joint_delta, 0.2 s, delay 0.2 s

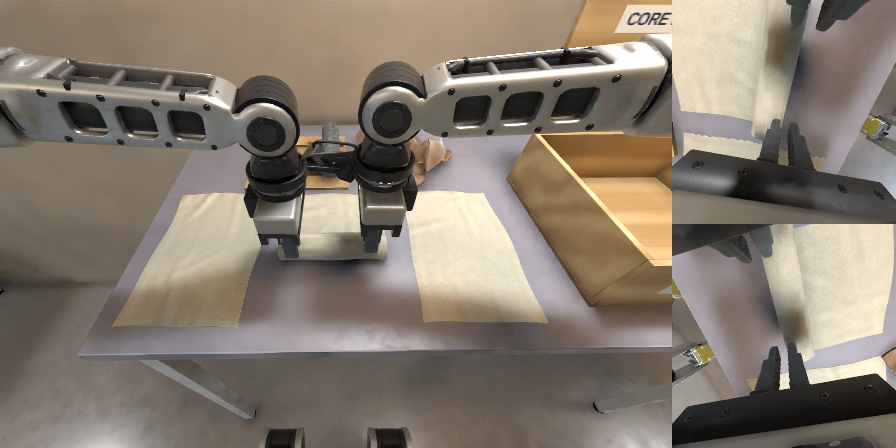R joints 97 26 -99 109 95 -82 -7, 379 -53 64, -2 1 -100, 100 -1 -2, 12. L joints 96 28 -101 111 93 -81 -8, 377 67 53, 0 0 -100, -100 1 0, 12. Torso joints 378. Base. Head 0 49. Camera 118 0 398, 66 0 -75, 0 -100 0

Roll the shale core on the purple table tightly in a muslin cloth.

R494498491510480507515500 L499500499499500500499501 B500500500
